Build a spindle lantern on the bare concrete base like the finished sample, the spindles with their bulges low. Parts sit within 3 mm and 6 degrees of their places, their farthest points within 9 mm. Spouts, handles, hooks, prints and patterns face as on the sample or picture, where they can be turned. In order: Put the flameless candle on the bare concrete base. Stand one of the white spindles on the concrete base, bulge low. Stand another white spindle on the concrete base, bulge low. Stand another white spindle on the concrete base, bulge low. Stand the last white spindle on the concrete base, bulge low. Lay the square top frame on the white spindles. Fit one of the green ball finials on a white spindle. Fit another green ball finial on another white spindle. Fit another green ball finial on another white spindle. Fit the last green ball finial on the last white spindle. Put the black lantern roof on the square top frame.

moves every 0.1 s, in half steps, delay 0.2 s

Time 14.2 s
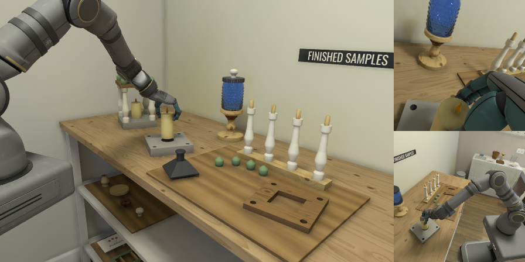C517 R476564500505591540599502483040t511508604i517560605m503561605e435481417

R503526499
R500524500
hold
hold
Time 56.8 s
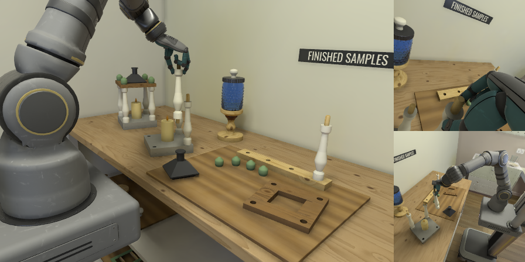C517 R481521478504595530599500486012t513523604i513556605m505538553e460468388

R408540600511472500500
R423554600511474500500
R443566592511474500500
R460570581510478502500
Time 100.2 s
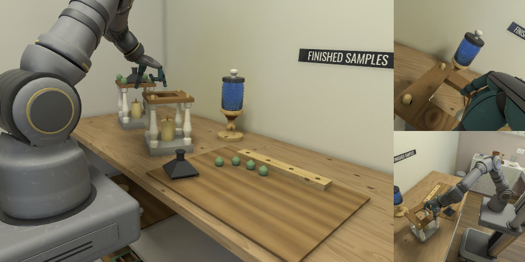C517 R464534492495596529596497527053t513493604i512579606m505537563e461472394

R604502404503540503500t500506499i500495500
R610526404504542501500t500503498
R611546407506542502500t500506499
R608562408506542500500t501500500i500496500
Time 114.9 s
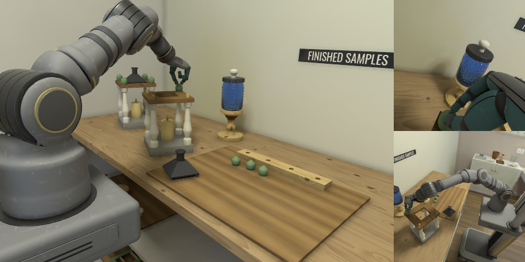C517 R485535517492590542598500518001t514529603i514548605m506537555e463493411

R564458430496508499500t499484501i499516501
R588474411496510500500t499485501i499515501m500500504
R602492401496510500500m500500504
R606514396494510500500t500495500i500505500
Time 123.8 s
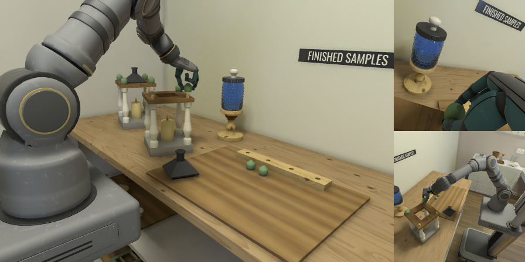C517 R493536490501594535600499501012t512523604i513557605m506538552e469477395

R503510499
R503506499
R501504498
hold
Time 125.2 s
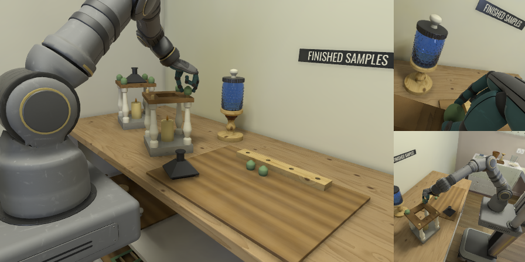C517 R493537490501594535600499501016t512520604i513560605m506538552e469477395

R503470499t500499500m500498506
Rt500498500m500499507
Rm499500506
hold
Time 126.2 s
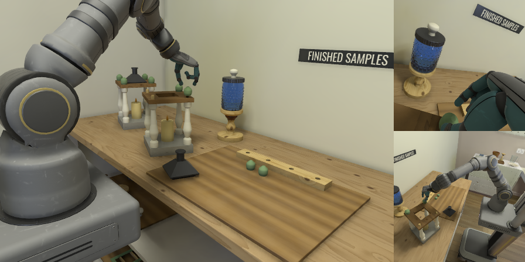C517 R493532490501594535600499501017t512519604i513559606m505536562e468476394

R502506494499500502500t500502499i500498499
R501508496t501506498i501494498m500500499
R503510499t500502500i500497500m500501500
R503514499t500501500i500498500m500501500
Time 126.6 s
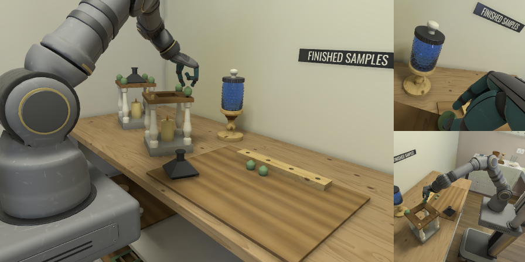C517 R493533490500594534600500501007t513525604i513553605m505536562e468476393

R503516499t500503499i500496499m500500498
R501518498t500500501i500500501m500499500
R501522498t500502500i500498500
R502526501t500506499i501494499m500500498
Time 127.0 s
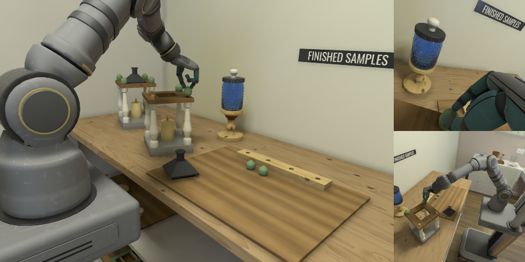C517 R493535490500594534600500501004t513527604i513551605m505537561e469476394

R501526503t500505498i501493498m500500497
R500526504t500504499i501495499
R500526504t498502499i500496499m500500497
R501524503t498504499i501495498
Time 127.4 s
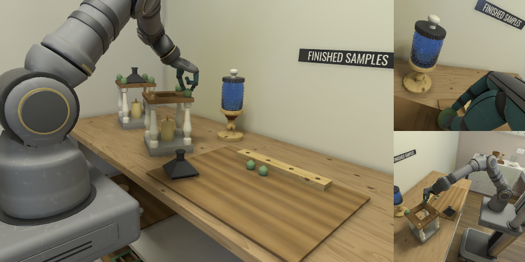C517 R493537490500594535600500501005t514527604i513552606m505537560e469477394

Rt499506498i501494498
R501512503t499507498m500500498
R501504503i500493498
R501496503m500500498
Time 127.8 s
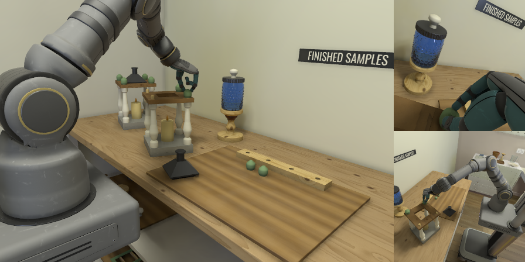C517 R493537490500594535600499501006t515526604i514552605m505537557e469477395

R500492500m500501498
R500492500
hold
Rt499505499i501495499
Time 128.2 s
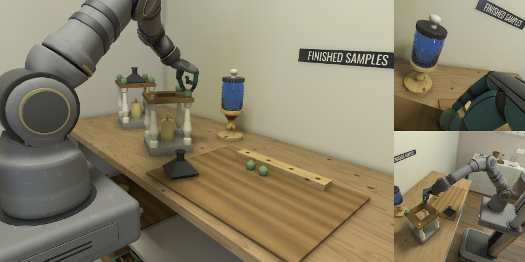C517 R493537490500594534600500501006t514526604i513552605m505537555e469477395

Ri500496499
Rt499503500
Ri501495498
Ri501497499
R503496499t500501500i500499500
R501490496t500499499i500501500
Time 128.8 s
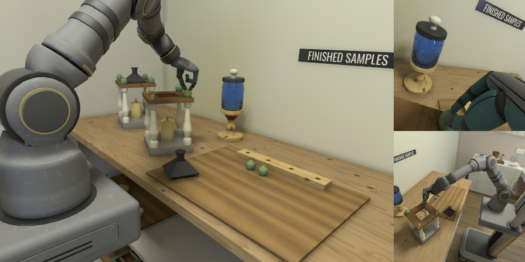C517 R493536490500594534600500501000t514530604i514548604m505538554e469477394

R504476489500502500500t500498499i499502500
R509464476500504500500t500497500i499503500
R520464450498508499500t499491501i499509501m500499503
R536476426497512501500t499485501i499514501m500499504
R552504406497518501500t500484501i500515501m500500504
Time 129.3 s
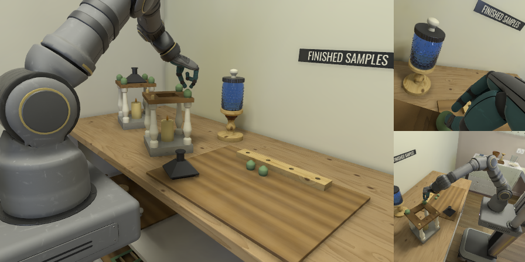C517 R494533488500594534600500500003t514528603i513551605m505538554e468474392

R565532398497522501500t500489500i500511500m500501503
R576560402496522500500t500494500m500500504
R582578411496522500500
R587590421497522501500m500499503
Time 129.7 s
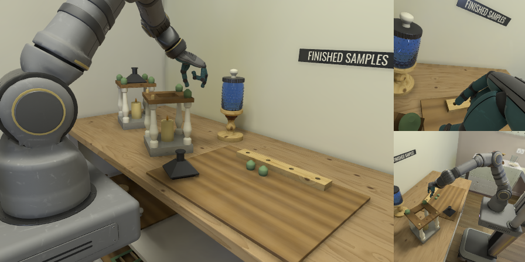C517 R502533475503594533600500491026t513513604i513566606m505537559e468469383

R588598430498520499500
R588600434500518500500
R588600434500516500500
R591598433502516501500e549536495
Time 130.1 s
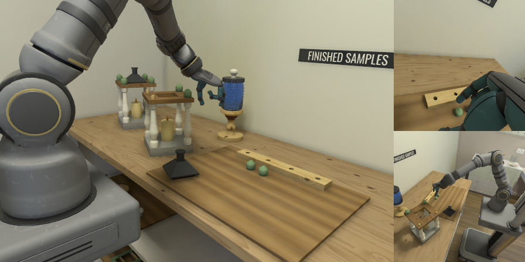C517 R515547463506595531598500480028t513511604i513567605m505536562e472471382

R589596431503514499500
R587594432503514499500
R580588438503512499500
R565572451503510499500
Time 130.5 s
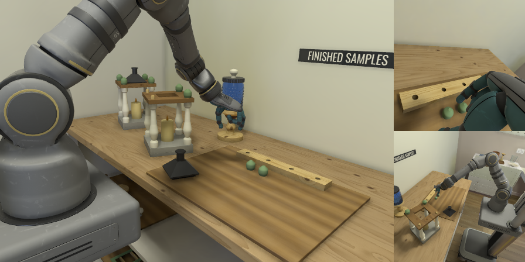C517 R529562453509595531596500471028t513511604i513567605m505536562e479477381

R547554466
R527532480
hold
hold
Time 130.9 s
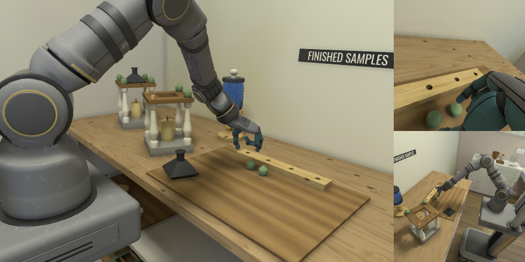C517 R539573446511594532594500467028t513511604i513567605m505536562e484481381

hold
hold
R502512505
R506528513
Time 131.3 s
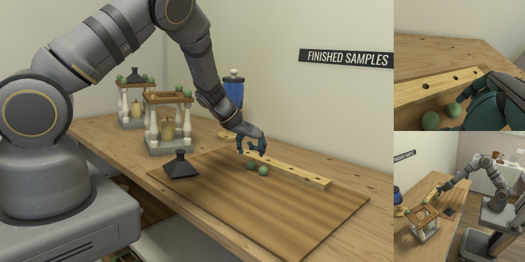C517 R540575446511594532594500466028t513511604i513567605m505536562e484482381

R509550522
R510564529
R509558527501500498500
R508546520
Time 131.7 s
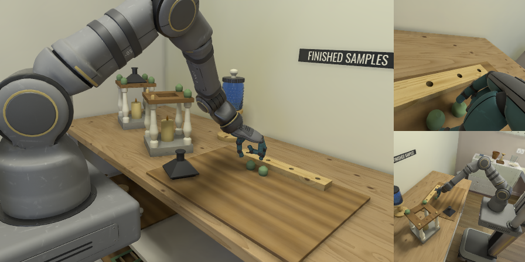C517 R541580448511594532594500467028t513511604i513567605m505536562e487487384

hold
R500514504
R502504501
hold
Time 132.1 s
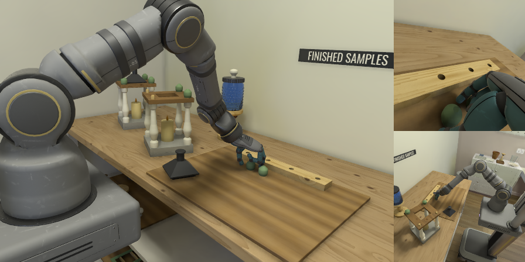C517 R542586451512594532594500466028t513511604i513567605m505536562e488491388

hold
Rt500503500i500497500
Rt500509500i500492500
Rt500512500i500488500
Rt500511500i500489500
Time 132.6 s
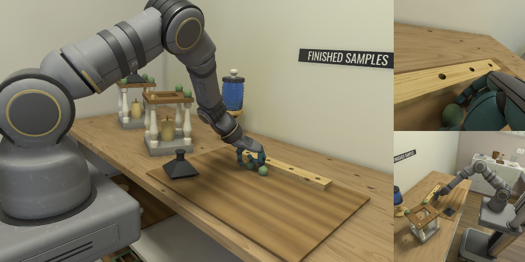C517 R542586451512594532594499466025t513514604i513565605m505536562e488492388

Rt500503499i500496499
Rt500506498i501493498m500500498
R500498500t501510497i502490497m500500497
R500492500
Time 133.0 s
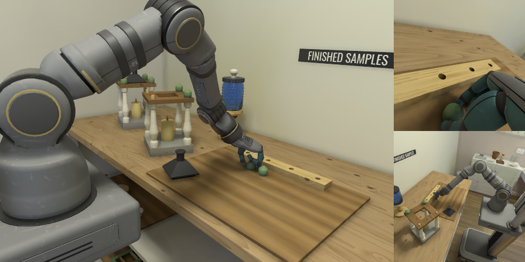C517 R542586451512594532594500466014t513521604i513557605m506536562e488492388

R500482500m500500497
R500466500m500500497
R501452498
R500448500m500500497
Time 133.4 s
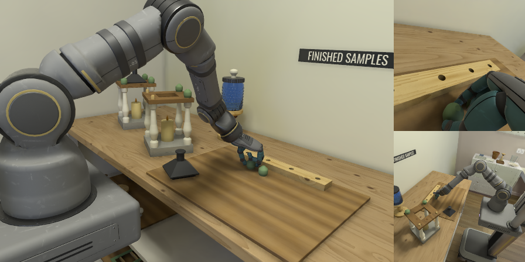C517 R542585451512594532594499466012t513522604i513556605m506536558e488490387

R500454500
R500468500
Rm500500498
hold
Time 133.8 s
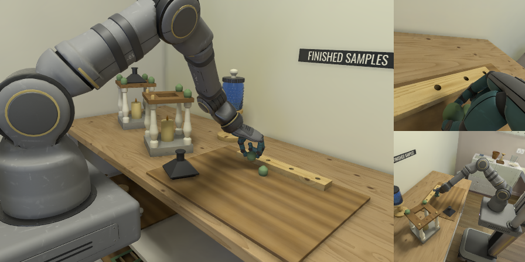C517 R542577451512594532594499466012t513522604i513556605m506536555e486486385

hold
Rm500501499
hold
R500498500
R492488504
R482474508502496501500
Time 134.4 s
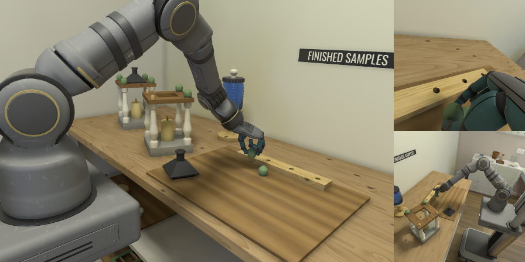C517 R542576451512594532594500466013t513522604i513556605m506537553e486486385

R461452520502492501500
R442432530500486500500
R422416538500484500500
R410408542500482500500
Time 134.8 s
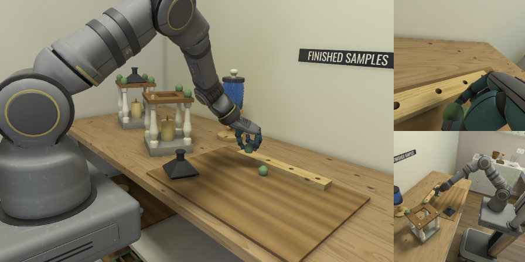C517 R537571453511594533595500469013t513522604i513556605m506537553e483482384

R404406541500480500500
R399406542500480500500
R399406544500480500500e451456482
R397406543500480500500
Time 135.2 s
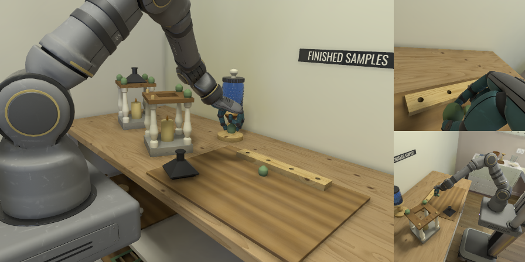C517 R523557460508594534598500479013t513522604i513556605m506537553e475474382

R396410545499480502500
R393414548499480502500
R391422554499480502500
R389430559500482500500
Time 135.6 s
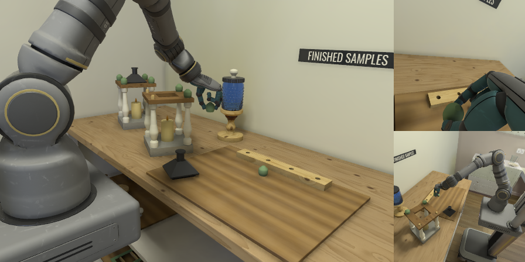C517 R506543467504594535599500489013t513522604i513556605m506537553e468468379

R388440567498482499500
R388452574498482499500
R389464581497482501500
R391474588499482502500
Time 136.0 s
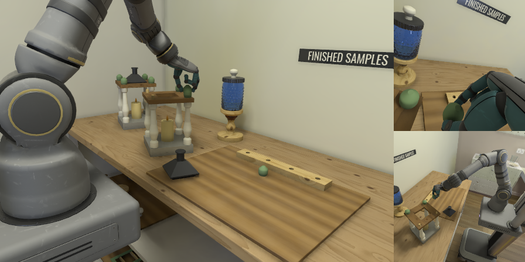C517 R489533476501594534600499499013t513522604i513556605m506537553e464467383

R393486593500482500500
R396496596500482500500t502509498m500500499
R403506596498482499500
R411514591498484499500
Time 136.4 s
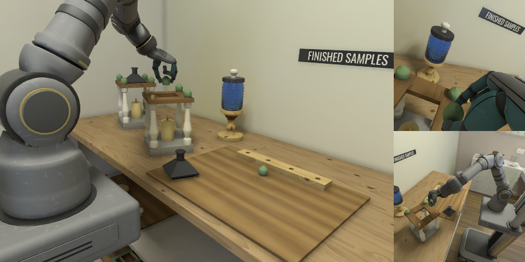C517 R472530490498594533600499509013t513522604i513556605m506537553e462472393

R430518574500486500500
R453516553500490500500
R474510531
hold
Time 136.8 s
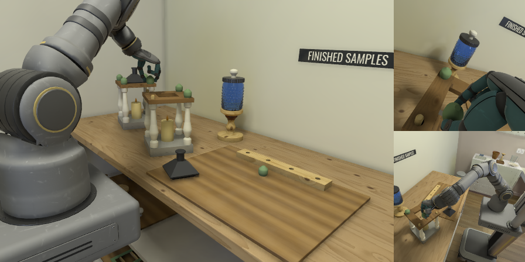C517 R459532503495595532599499517013t514522604i513556605m506537552e458481405

hold
hold
hold
R500502511501500498500
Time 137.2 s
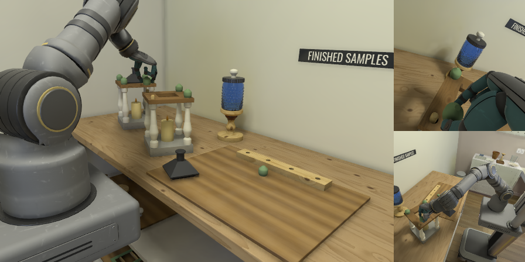C517 R458533504495595532598499518013t514522604i513556605m506537552e457482407

R499508521
R499514527
R499518525
R500516517
R501514509
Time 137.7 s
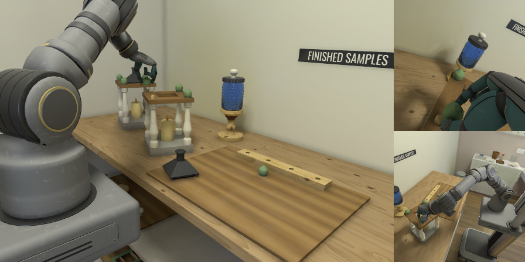C517 R457534507496595532598499518013t514522604i513556605m506537552e455486410

R501512503
R502512501
R501512498
R501510498
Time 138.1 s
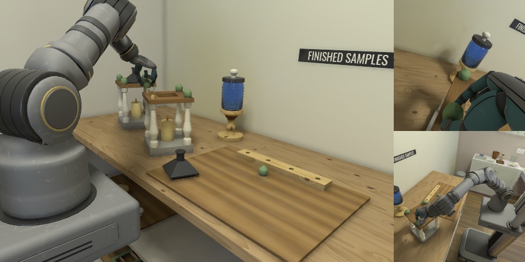C517 R457537509495595532598499518013t514522604i513556605m506537552e455487411

hold
R503502499
hold
hold
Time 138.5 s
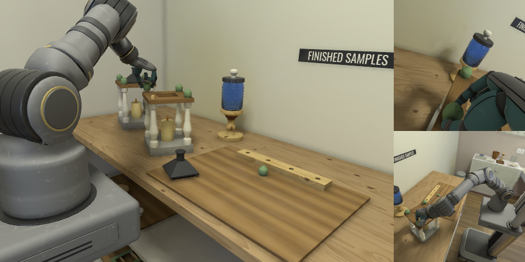C517 R457538509496595532598499518013t514522604i513556605m506537552e455487411

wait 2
Rt500504499i500495499
R501496498t500501500i500499500
R501494498t500499500i500501500
R501490498t500499500i500502500
R503484499t500499500
R503478499
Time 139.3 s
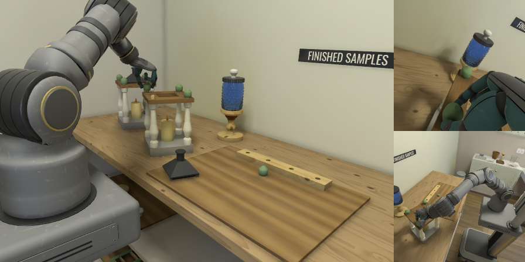C517 R457538509496595532598499518015t514521604i513558605m506537552e455487411

R503470499
R501466498
R501472498m500499503
Rt499499500i500501500m500499506
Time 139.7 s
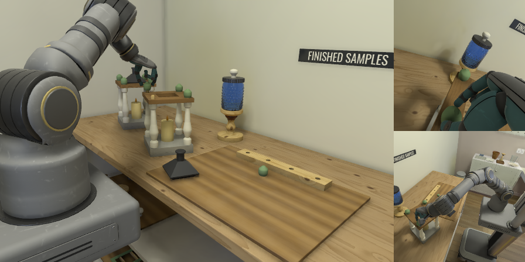C517 R457535509496595532598499518016t514520604i513559605m506537552e455487411

Rt499498500m500498506
Rm500500505
Ri500501500m500501505
R503498499
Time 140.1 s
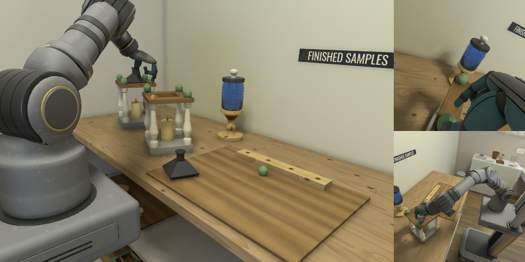C517 R457532509496595532598499518016t513519604i513560605m506536558e454486411

Rt500502500i500498500
R501502496t500508500i500492500
R502506494501500503500t500501500i500499500
R502508494t500506499i501495499m500500498
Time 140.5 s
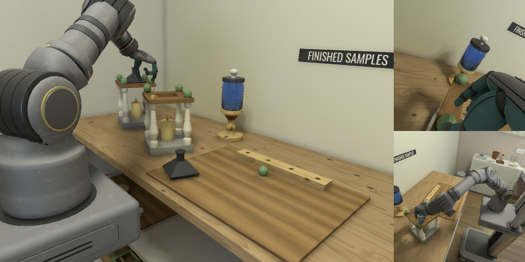C517 R457532509496595532598499518017t513519604i513559605m506537562e454486411

R501508496t500501500i500497500m499500500
R501508498t500502500
R501510498t499502501m500500501
R501512498i500497500
